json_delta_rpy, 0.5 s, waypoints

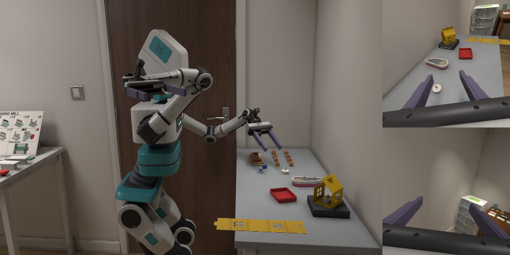R 178 -554 1295, 63 -77 -7, -77 -64 0, 128. L 603 -1 950, 37 -79 -49, -90 -43 1, 72. Base. Camera 354 -1542 1416, -9 97 -23, 100 9 -4

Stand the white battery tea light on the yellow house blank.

{"right": {"position": {"x": 0.0, "y": -0.1, "z": -0.1}}, "left": {"position": {"x": 25.1, "y": 2.6, "z": -23.1}, "rotation": {"roll": 14.1, "pitch": 7.1, "yaw": 31.0}}}
